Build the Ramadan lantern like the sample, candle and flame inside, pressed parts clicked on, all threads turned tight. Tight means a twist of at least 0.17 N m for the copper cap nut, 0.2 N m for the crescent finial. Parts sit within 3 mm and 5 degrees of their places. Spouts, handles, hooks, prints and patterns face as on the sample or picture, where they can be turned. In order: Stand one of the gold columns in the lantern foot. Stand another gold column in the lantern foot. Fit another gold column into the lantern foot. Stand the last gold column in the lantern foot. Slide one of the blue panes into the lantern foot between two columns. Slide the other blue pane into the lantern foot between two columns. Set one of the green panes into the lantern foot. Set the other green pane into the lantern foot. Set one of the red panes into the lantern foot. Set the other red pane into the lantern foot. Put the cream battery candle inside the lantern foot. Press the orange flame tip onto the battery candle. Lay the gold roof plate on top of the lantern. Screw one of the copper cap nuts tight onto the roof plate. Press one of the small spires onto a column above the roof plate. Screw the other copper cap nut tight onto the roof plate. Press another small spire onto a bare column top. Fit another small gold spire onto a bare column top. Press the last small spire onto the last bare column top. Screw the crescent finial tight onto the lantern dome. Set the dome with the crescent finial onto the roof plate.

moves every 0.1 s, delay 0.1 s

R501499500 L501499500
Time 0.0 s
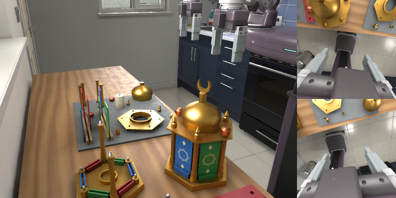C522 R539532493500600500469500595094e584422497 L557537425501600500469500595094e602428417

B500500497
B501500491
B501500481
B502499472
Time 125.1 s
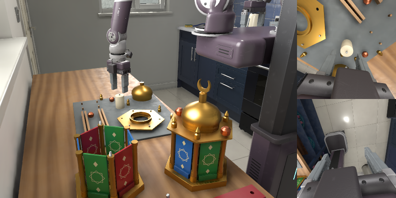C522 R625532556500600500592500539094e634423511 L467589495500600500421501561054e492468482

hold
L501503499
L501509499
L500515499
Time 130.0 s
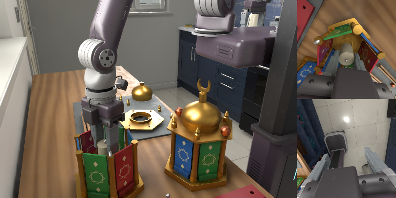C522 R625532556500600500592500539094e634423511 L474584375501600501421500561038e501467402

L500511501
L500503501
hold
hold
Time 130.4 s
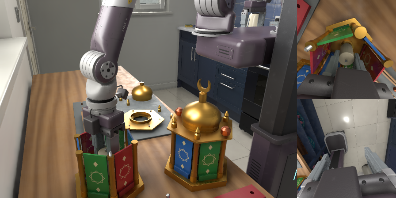C522 R625532556500600501592500539094e634423511 L474589375500600500420500561038e500472401

hold
L501499501
L501499502
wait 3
L500500501
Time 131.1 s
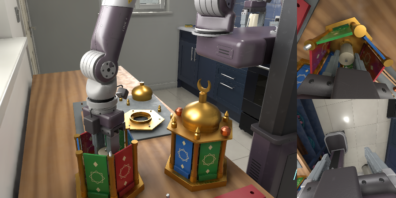C522 R625532556500600501592499539094e634423511 L474589376500600500420500561038e500472402

L500502501
L501504501
L501504501
L501504502
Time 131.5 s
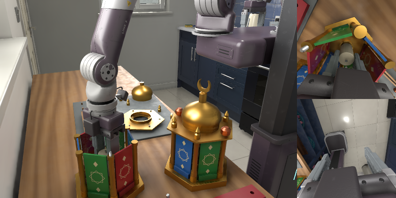C522 R625532556500600501592499539094e634423511 L474590376500600500420500561038e500473401

L501505502
L501505501
L501504500
L500504500
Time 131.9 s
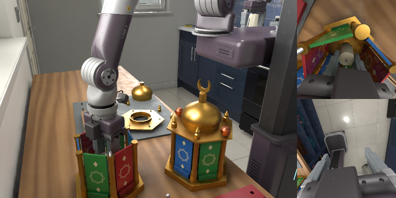C522 R625532556500600500592500539094e634423511 L474593376500600501420500561038e499476401

L500504501
L501505501
L501505501
L501504501
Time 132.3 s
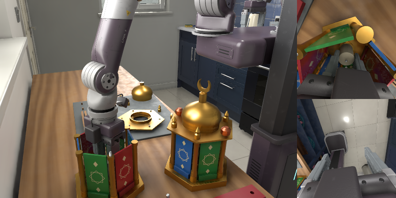C522 R625532556500600501592500539094e634423511 L474595376500600500420500561038e499478401

L501502501
hold
hold
L500499501
hold
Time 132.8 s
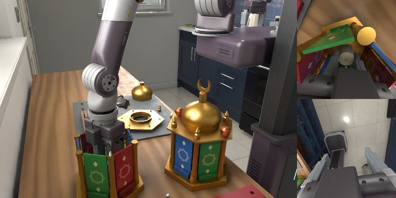C522 R625532556500600500592500539094e634423511 L474596376500600500421500561038e499479400

hold
hold
L501499501
hold
hold
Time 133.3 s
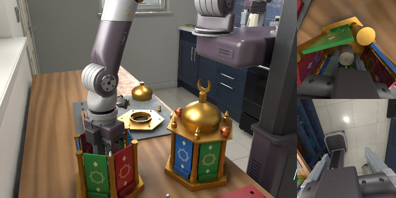C522 R625532556500600501592499539094e634423511 L474596376500600500421500561038e499479401

hold
hold
L501499501500500500510
hold
hold
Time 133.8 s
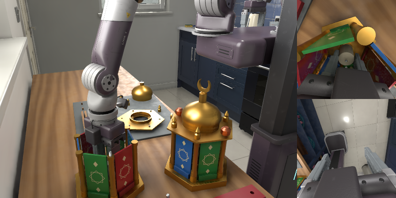C522 R625532556500600501592499539094e634423511 L474596376500600500420500561048e499478401

hold
L500497500
L501493501
L501485501500501500500
L501474501
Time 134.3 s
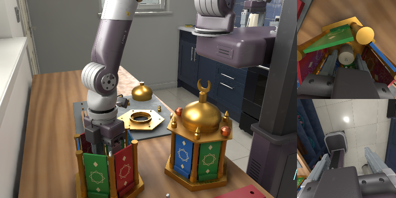C522 R625532556500600501592499539094e634423511 L474595376500600500420500561048e499478401

L500463500500503500500
L501454501500506500500
L501451507500509500500
L500452518500510500500
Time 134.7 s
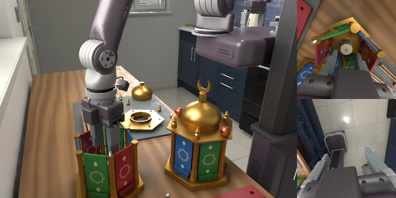C522 R625532556500600501592499539094e634423511 L474580376500600500424500565048e502466403

L500464532500511500500
L500481545501510499500
L500496552501509499500
L499505555500510500500
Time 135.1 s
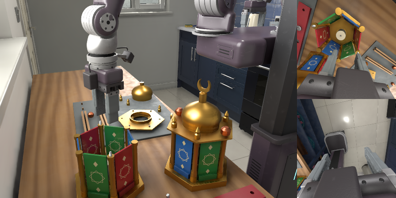C522 R625532556500600501592499539094e634423511 L474566388500600500434500575048e504451414

L500515552501510500500
L500524548501509500500
L500531545501509500500
L500536541501509500500
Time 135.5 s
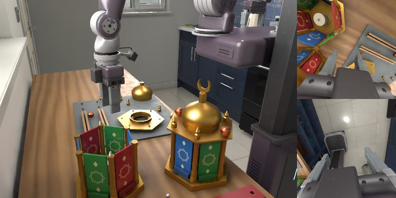C522 R625532556500600501592499539094e634423511 L473572410500600500445500584048e499452424

L501539538501509500500
L501540537500509501500
L500537534500508501500
L500530529501507501500
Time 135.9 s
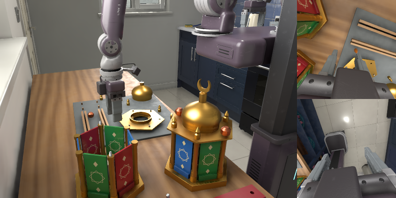C522 R625532556500600501592499539094e634423511 L472588426501600500457501590048e490464432

L501522522501505501500
L501514514500503501500
L501507507500502500500
L501502503
